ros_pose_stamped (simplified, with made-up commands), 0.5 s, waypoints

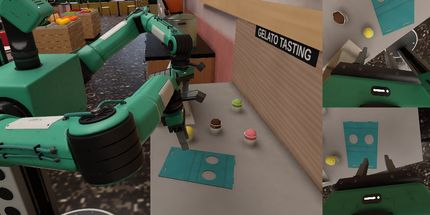R 538 -23 171, 28 1 -96, 3 -100 -1, 49. L 504 218 215, -4 -1 -100, -67 -74 3, 54. Base. Camera 571 -707 631, -13 89 -44, 99 13 -4
right_pose: {position: {x: 0.5385, y: -0.0227, z: 0.1706}, orientation: {x: -0.990, y: -0.015, z: -0.141, w: 0.005}}
right_gripper: {position: 0.0490}
left_pose: {position: {x: 0.5043, y: 0.2182, z: 0.2154}, orientation: {x: 0.934, y: -0.358, z: -0.020, w: 0.011}}
left_gripper: {position: 0.0540}
base: {forward: 0.0000, left: 0.0000, turn_left: 0.000}

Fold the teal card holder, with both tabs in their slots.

right_pose: {position: {x: 0.4992, y: 0.0090, z: 0.1091}, orientation: {x: -0.974, y: -0.023, z: -0.227, w: 0.010}}
right_gripper: {position: 0.0440}
left_pose: {position: {x: 0.5978, y: 0.1334, z: 0.1524}, orientation: {x: 0.829, y: -0.559, z: -0.026, w: 0.021}}
left_gripper: {position: 0.0500}
base: {forward: 0.0000, left: -0.0001, turn_left: 0.000}
